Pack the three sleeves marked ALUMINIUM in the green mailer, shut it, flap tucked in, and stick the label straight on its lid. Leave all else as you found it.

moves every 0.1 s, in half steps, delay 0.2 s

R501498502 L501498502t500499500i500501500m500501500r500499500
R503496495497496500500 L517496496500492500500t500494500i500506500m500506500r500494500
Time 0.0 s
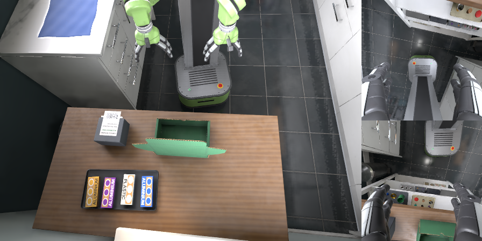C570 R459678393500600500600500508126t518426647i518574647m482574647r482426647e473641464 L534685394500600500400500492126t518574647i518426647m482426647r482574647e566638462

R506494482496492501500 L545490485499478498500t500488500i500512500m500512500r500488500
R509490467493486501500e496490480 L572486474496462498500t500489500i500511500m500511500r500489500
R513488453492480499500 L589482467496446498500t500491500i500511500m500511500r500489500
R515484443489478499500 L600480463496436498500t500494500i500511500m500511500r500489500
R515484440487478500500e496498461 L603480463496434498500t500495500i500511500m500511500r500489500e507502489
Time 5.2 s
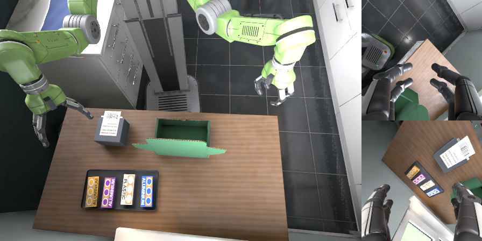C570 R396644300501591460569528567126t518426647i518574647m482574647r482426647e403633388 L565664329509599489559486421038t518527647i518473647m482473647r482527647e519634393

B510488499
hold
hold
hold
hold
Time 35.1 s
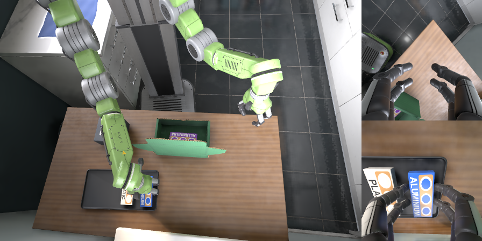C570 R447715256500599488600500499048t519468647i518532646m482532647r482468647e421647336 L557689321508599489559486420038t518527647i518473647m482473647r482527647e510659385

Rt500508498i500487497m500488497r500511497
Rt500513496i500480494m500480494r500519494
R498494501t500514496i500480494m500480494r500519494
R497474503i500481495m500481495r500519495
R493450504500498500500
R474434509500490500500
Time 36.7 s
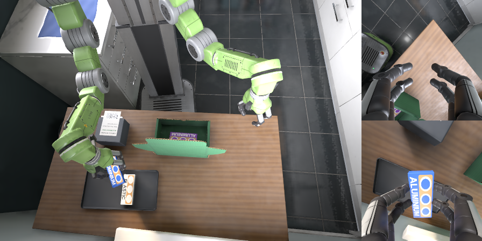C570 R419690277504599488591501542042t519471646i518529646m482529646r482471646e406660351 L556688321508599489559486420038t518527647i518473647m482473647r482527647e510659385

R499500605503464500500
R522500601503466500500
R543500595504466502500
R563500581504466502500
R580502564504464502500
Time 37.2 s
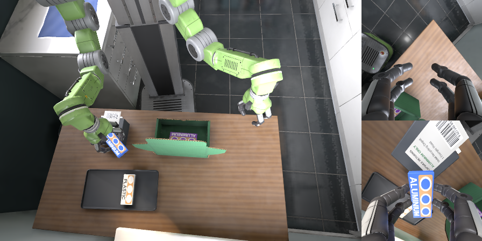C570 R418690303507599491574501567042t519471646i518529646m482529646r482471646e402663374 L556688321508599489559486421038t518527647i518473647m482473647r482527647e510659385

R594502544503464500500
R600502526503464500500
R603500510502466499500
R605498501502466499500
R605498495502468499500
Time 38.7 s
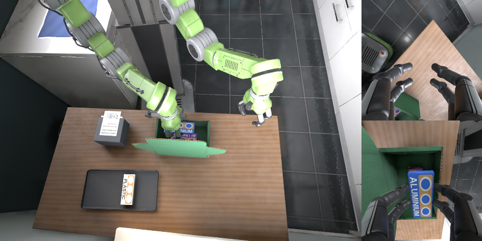C570 R482690312508600499510500599042t519471646i518529646m482529646r482471646e429656366 L557689321508599489559486420038t518527647i518473647m482473647r482527647e510659385

R502502499
R507508484
R511516470
R508534472
R504552486
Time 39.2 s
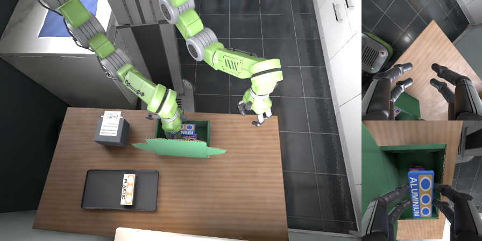C570 R483691310508600499510500599042t519471646i518529646m482529646r482471646e430656366 L557688321508599489559486421038t518527647i518473647m482473647r482527647e510659385

R500558497
R497554503
R497544503
R497532503
R498514501
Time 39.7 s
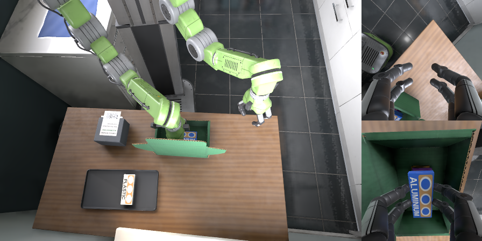C570 R484705307508600499510500599042t519471646i518529646m482529646r482471646e430661364 L557688321509599489559486420038t518527647i518473647m482473647r482527647e510659385

R498504501
hold
hold
Rt500510498i500486497m500486497r500514497
Rt500503499i500495499m500495499r500505499
Rt500499500i500501500m500501500r500499500
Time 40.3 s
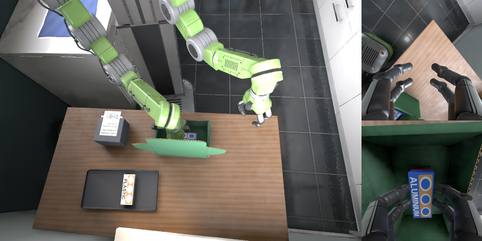C570 R484708307509600499510500599042t519471646i518529646m482529646r482471646e429662365 L557688321508599489559486420038t518527647i518473647m482473647r482527647e510659385

Rt500499500i500501500m500501500r500499500
R498498501t500499500i500501500m500501500r500499500
R498490501t500498500i500502500m500502500r500498500
R498468504t500498500i500502500m500502500r500498500
R498444504m500502500r500498500
R496418511496498501500t500499500
R494402518493496504500t500499500i500501500
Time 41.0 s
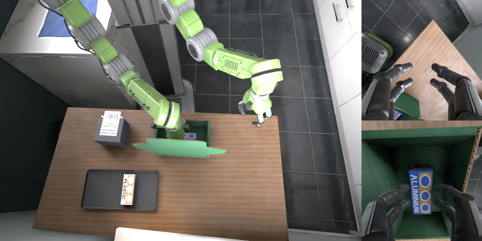C570 R484704307509600499510500599049t519467646i518533646m482533646r482468646e430662365 L557689321508599489559486420038t518527647i518473647m482473647r482527647e510659385

R490404532482492507500t500499500r500499500
R484418543473488512500
R482432547469486513500t500499500
R484446540473486512500i500501501m500501501r500499501
R488468523485492507500
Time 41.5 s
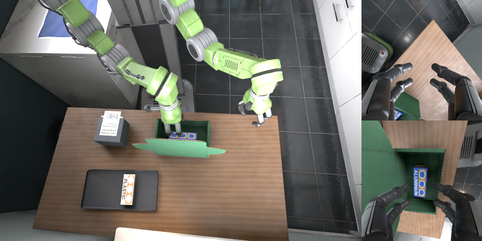C570 R482681313504599483503517599051t519466646i518533646m482533646r482466646e430655370 L557689321508599489559486420038t518527647i518473647m482473647r482527647e510659385

hold
R499500498500500503500
R500500500
hold
hold
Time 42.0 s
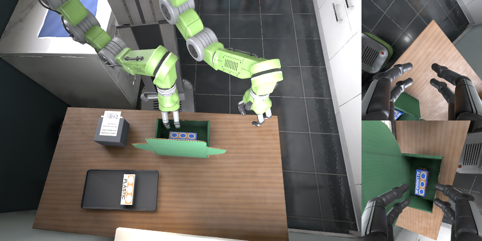C570 R480676317501597474497526597053t519466646i518534647m482535647r482465647e428654376 L557689320508599489559486420038t518527647i518473647m482473647r482527647e510659385

B498506498
B494517494
B490529489
B486539485
B483547482
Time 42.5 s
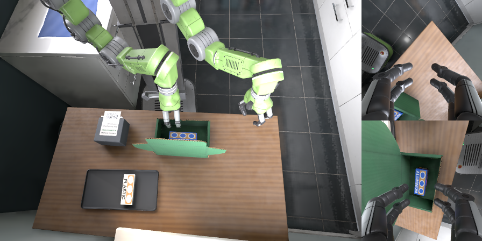C570 R482676318501597474499526597053t519466646i518534647m482535647r482465647e431653378 L558688321509599489558486420038t518527647i518473647m482473647r482527647e513659385

B481552481
B481554480
B482553480
B484548482
B486541484
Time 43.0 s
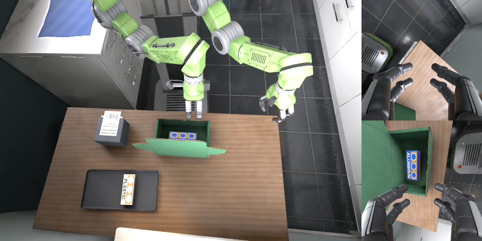C570 R502675326498597474505526596053t519466646i518534647m482535647r482465647e452653388 L579688324507599488553486416038t518527647i518473647m482473647r482527647e535659390

B488533488
B492522492
B496510496
hold
hold
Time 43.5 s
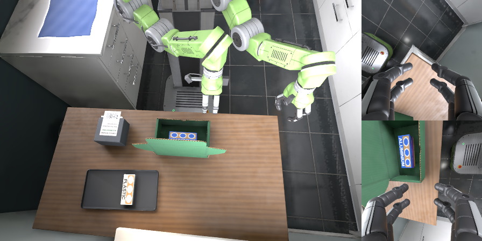C570 R516676330497597474509526596053t519466646i518534647m482535647r482465647e470653395 L592689324507599488549486414038t518527647i518473647m482473647r482527647e553659393

hold
hold
hold
hold
hold
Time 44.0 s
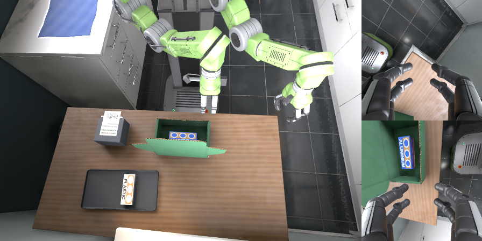C570 R514676329497597474510526596053t519466646i518534647m482535647r482465647e471653395 L590688323507599488548486414038t518527647i518473647m482473647r482527647e553659393

hold
hold
hold
R470496499498500501500t500505501i500495500m500495500r500505500 L471486490500508500500
R439492496497500505500e485504504 L442472478500516500500e486478496
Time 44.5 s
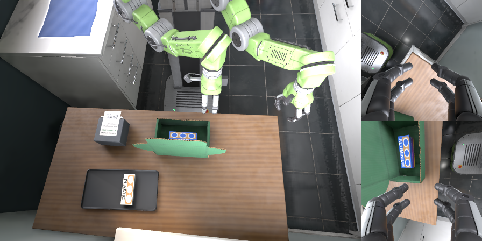C570 R514676330497597474510526596053t519466646i518534647m482535647r482465647e471653395 L591688324507599488549486414038t518527647i518473647m482473647r482527647e553659393

R413488492497500505500t500505500i500495500m500494500r500506500 L419462469497522500500
R397486490497500503500i500496499m500496499r500504499 L408458465497524500500
R392486489498500504500t500508498i500489498m500490498r500510498 L404458463498526501500
R393486488t500502499i500497499m500497499r500503499 L405456462498528501500
R395488487501502504500t500506498i500492498m500492498r500508498 L408456462497528500500
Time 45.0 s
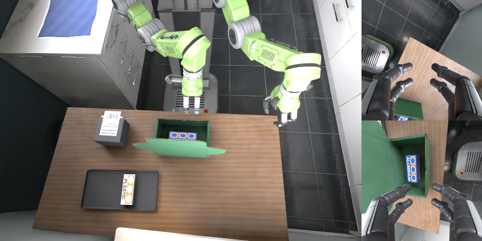C570 R495673327495596472509529595041t519472647i518528646m482528646r482472646e463655397 L573681316505599486533485407038t518527647i518473647m482473647r482527647e549654391

R396488485t500498501i500503501m500503501r500497501 L407456463497526500500
R395486487i500504501 L407454463498526501500
R395484487501500502500 L407456463498526501500
R397480477504500502500 L405456462498526501500
R405478465507500499500 L407458458500526503500
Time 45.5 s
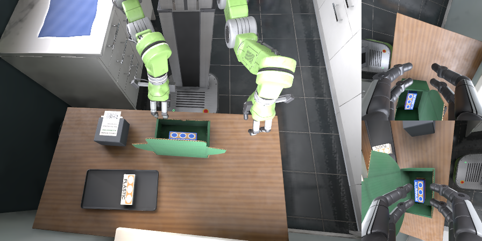C570 R468670323493596472509528596036t519474646i518526646m482526646r482475646e452654400 L549669305502599484510484402038t518527647i518473647m482473647r482527647e544646384

R418470446506502498500 L417464444507522505500
R435464429507502496500 L428472433514518507500
R456468414515500493500 L452482431519510507500
R475474408522500489500 L474492438522504508500
R490482417525500487500 L489496462514500507500
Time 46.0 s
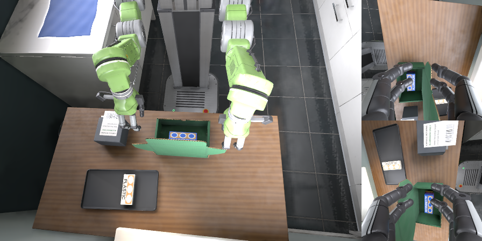C570 R446663309496598480510521597037t519474647i518527646m482527647r482474647e446645390 L526661291496600492490492401038t518527647i518473647m482473647r482527647e537633368

R500488432524500485500
R504492465514500488500 L504498505498500501500
R505492493503500495500
hold
hold
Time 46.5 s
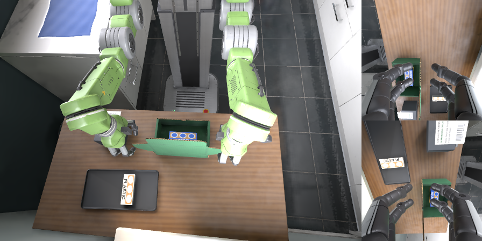C570 R444660292507600500510499599037t519474647i518527646m482527647r482473647e442626365 L524660284493600501489500401038t518527647i518473647m482473647r482527647e535625356

Re501470504 Le501474504
hold
R503500500
R504500502
R504500502
